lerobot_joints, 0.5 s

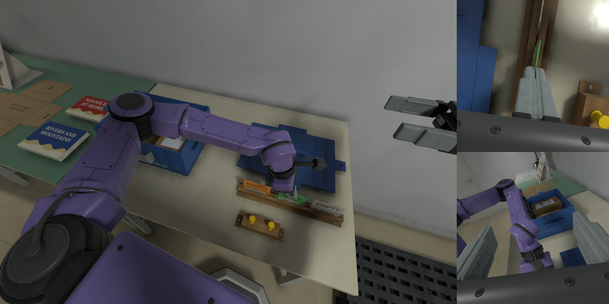R joints 155 36 9 100 78 -91 98, 493 -142 378, -3 100 -7, 99 2 -15, 94. L joints 90 30 80 109 71 66 -24, 436 -37 71, 5 -41 -91, -99 -10 -1, 0. Torso joints 686. Base. Head 25 52. Camera 119 31 615, 56 26 -79, 42 -91 0
{"right_j1.pos": 155.3, "right_j2.pos": 35.8, "right_j3.pos": 9.4, "right_j4.pos": 100.5, "right_j5.pos": 77.7, "right_j6.pos": -90.5, "right_j7.pos": 98.3, "right_grip.pos": 100, "left_j1.pos": 89.8, "left_j2.pos": 30.3, "left_j3.pos": 80.4, "left_j4.pos": 109.2, "left_j5.pos": 70.7, "left_j6.pos": 66.4, "left_j7.pos": -24.1, "left_grip.pos": 0, "t1.pos": 686.1, "forward.pos": 0.0, "left.pos": 0.0, "turn_left.pos": 0.0, "pan.pos": 24.6, "tilt.pos": 52.0}

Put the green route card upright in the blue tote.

{"right_j1.pos": 155.4, "right_j2.pos": 35.8, "right_j3.pos": 9.4, "right_j4.pos": 100.4, "right_j5.pos": 77.8, "right_j6.pos": -90.6, "right_j7.pos": 98.5, "right_grip.pos": 100, "left_j1.pos": 93.7, "left_j2.pos": 31.1, "left_j3.pos": 84.2, "left_j4.pos": 110.3, "left_j5.pos": 73.8, "left_j6.pos": 71.6, "left_j7.pos": -25.7, "left_grip.pos": 0, "t1.pos": 685.1, "forward.pos": 0.0, "left.pos": 0.0, "turn_left.pos": 0.0, "pan.pos": 24.6, "tilt.pos": 52.0}
